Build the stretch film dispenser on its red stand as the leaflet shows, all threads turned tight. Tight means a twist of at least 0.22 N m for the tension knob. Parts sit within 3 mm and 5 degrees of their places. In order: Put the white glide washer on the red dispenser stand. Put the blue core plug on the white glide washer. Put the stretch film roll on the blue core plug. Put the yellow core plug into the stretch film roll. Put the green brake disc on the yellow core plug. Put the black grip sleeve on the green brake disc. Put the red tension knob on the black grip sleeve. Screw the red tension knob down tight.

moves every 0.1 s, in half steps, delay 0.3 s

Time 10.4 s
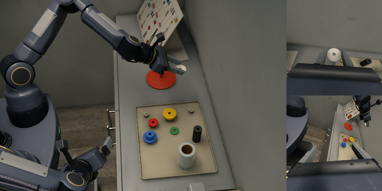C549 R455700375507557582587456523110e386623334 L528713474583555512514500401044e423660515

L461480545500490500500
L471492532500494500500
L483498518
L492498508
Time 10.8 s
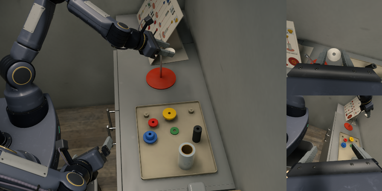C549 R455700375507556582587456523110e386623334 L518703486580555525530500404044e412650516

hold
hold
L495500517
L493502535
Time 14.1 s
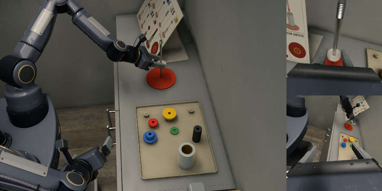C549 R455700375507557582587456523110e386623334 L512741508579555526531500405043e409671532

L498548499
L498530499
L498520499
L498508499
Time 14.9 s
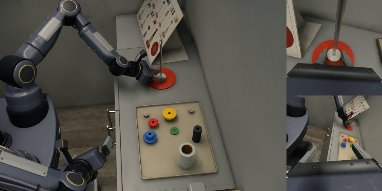C549 R455700375507557582587456523110e386623334 L512761508579555526531500405043e413689535

hold
hold
hold
hold
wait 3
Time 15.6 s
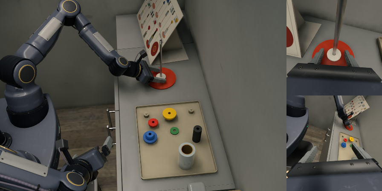C549 R455700375507557582587456523110e386623334 L512762508579555526531500405064e413690535

L498496499
L489490493
L472482482500502500500
L458476464499504502500
L452474440499508502500
L461474415500512500500
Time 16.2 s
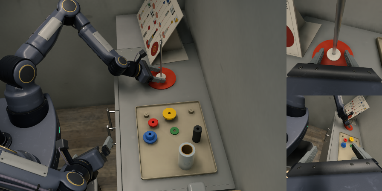C549 R455700375507557582587456523110e386623334 L510760507579555526531500405064e413689535

L471480399500516500500
L478484389501520502500e536500481
L479486385501524504500
L478486387499528504500
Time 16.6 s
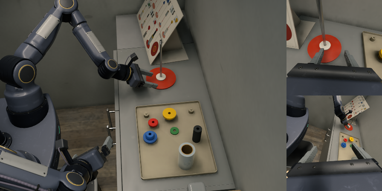C549 R455700375507557582587456523110e386623334 L502755493581555520525500403064e412684535

L480486387499530504500
L479488385499528504500
L479488385499526504500
L478486387499522502500
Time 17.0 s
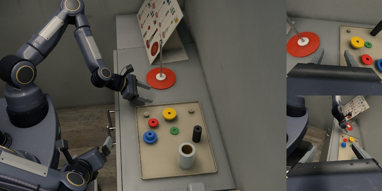C549 R455700375507557582587456523110e386623334 L498753469582558506506500400064e420684530

L480486389499518502500
L480488397499514502500
L484488413500508500500
L486490430500504500500
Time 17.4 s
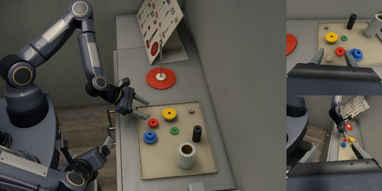C549 R455700375507557582587456523110e386623334 L494750445580559491489500401064e430683521

L489492447
L493494471500502500500
L497498489
hold
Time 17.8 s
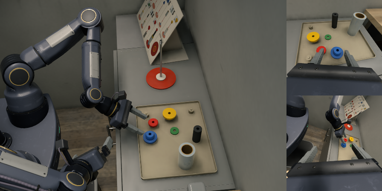C549 R455700375507557582587456523110e386623334 L491748427579560487483500401064e441684508

hold
L498498501
hold
L500500500
L508512500
L517524498
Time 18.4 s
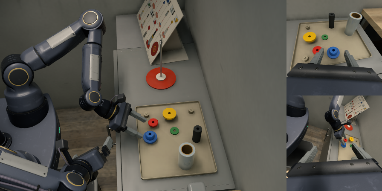C549 R455700375507557582587456523110e386623334 L491748424579560486483500402064e443684505

L524536496e511538497
L526542497
L521540497
L515536498
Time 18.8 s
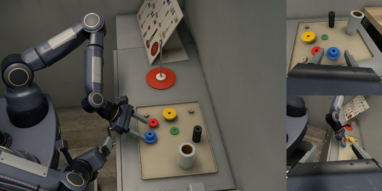C549 R455700375507557582587456523110e386623334 L493751424579560486483500402064e444686505

L507524498
L504516501
L500508500
hold
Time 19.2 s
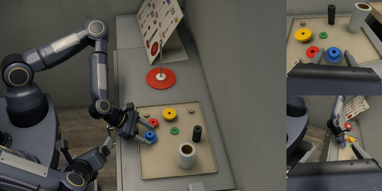C549 R455700375507557582587456523110e386623334 L498760423579560486483500402064e446694503

hold
hold
L499498502500498500477
hold
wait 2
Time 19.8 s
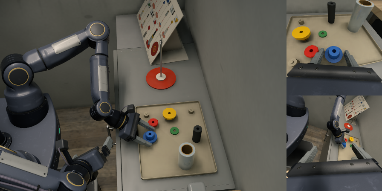C549 R455700375507557582587456523110e386623334 L498762423579560486483500402064e447696503

hold
hold
L498492499
L498482499
L498462508
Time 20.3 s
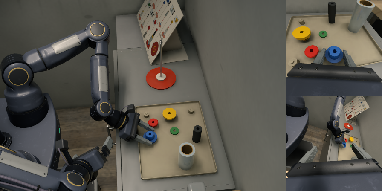C549 R455700375507557582587456523110e386623334 L498762423579560487483500401053e447696503

L499442520500498500500
L502428538500494500500
L505418559500490500500
L507416576500488500500
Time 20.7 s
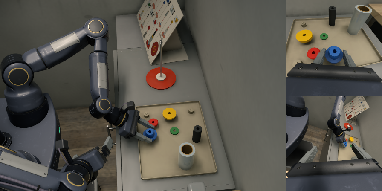C549 R455700375507556582587456523110e386623334 L498756424579560487483500401053e446693503

L508420585500484500500
L507422591500480500500e433436542
L508422593500476500500e433440536
L506424593501474498500
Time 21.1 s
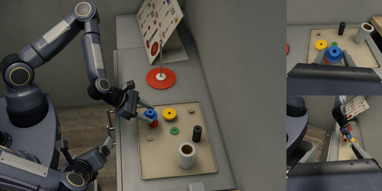C549 R455700375507556582587456523110e386623334 L499740438580560493491500400053e437678511

L508424593501472498500
L508426595500472500500
L508426595500474500500e436454514
L507432597500480500500
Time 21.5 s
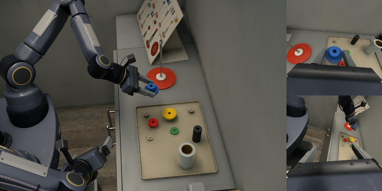C549 R455700375507556582587456523110e386623334 L501724457580560507508500400053e423664519

L509442600500484500500
L507454599501486498500
L506468586501490498500e453490512
L506482572e467500514
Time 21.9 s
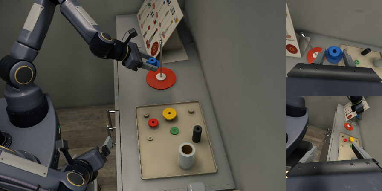C549 R455700375507556582587456523110e386623334 L503709478577560520525500403053e409654522

L503490551502496501500
L501496529
L499500510
hold
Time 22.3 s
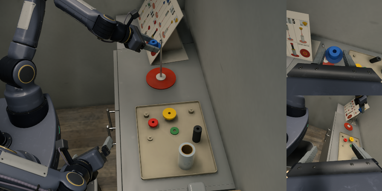C549 R455700375507557582587456523110e386623334 L504703495576560524531500405053e398651524

L498498499
hold
L502498507
L513500522
L524504535
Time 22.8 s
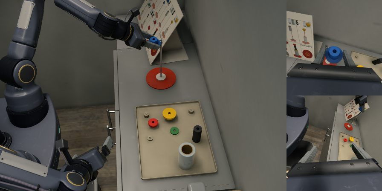C549 R455700375507557582587456523110e386623334 L505704497576560526532500405053e397651525

L528504543
L523502539
L517500529
L510502517
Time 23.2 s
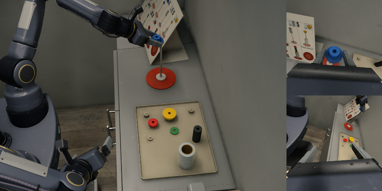C549 R455700375507557582587456523110e386623334 L508704503576560526532500405053e397652526

L503504505
L500508500
L498510499
L498510499
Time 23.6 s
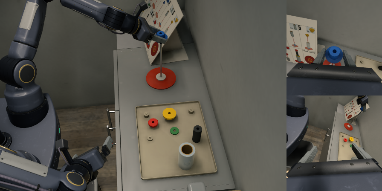C549 R455700375507557582587456523110e386623334 L512705508576560526532500405053e398655527

L496510499
L496508499
hold
hold
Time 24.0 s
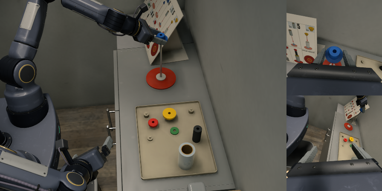C549 R455700375507557582587456523110e386623334 L512707508576560526532500405053e399656528

hold
L499516498e506518510
L499536498
L500558500498500499500
L500570500
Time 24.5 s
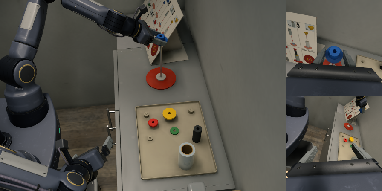C549 R455700375507557582587456523110e386623334 L512708508576560526532500405053e399656528

L498586499
L498596499
L498602499e527576522
L498600499e523582521
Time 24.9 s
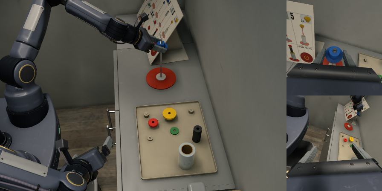C549 R455700375507557582587456523110e386623334 L512720508576560525532500405053e402663531

L498598499e523582516
L498588499
L498574499
L498558499
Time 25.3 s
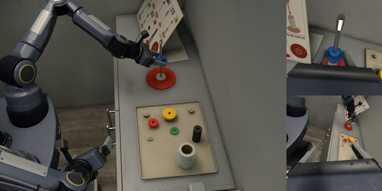C549 R455700375507557582587456523110e386623334 L512741508576560525532500405053e407678535

L498540499
L498526499
L498512499
hold
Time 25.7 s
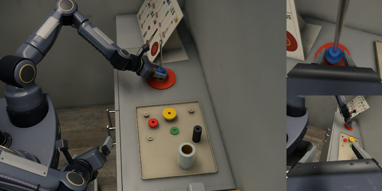C549 R455700375507557582587456523110e386623334 L512756508576560525532500405053e411691537

hold
L498500499500500500525
hold
hold
hold
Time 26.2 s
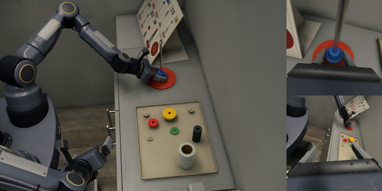C549 R455700375507557582587456523110e386623334 L512761508576560525532500405053e411694537

hold
hold
hold
hold
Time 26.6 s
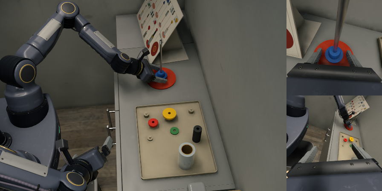C549 R455700375507557582587456523110e386623334 L512761508576560525532500405078e411694537

L498496499
hold
L489490493500502500500
L474480483
L465468460500504500500
L468460434501508498500
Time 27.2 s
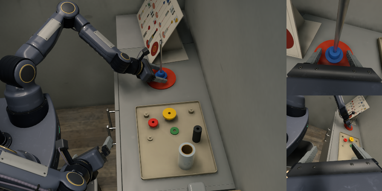C549 R455700375507557582587456523110e386623334 L512761508576560525532500405078e411694537

L482456410501512498500
L498458398500514500500
L510462393500518500500e547490471
L512462392501522498500
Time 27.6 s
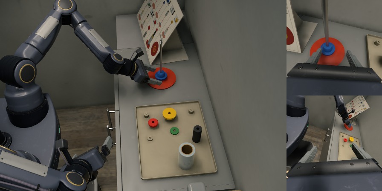C549 R455700375507557582587456523110e386623334 L506754498578559522527500404078e410689537

L511462387499528498500
L511462387499532496500
L513462390499534496500
L514460386501536496500
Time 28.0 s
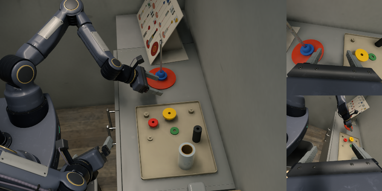C549 R455700375507557582587456523110e386623334 L508746475580559510513500401078e419686531

L511464387501534498500e536488464
L511470383499532498500e542498457
L510482385499528498500e545504454
L510494383499526498500e552512444
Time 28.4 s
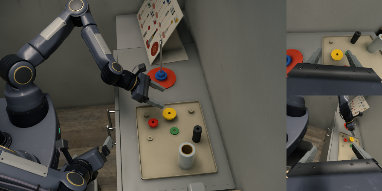C549 R455700375507557582587456523110e386623334 L511738451582557490488500401078e427682524

L512506385501522498500e553520440
L511514387501518498500
L508516399499512498500
L508516409
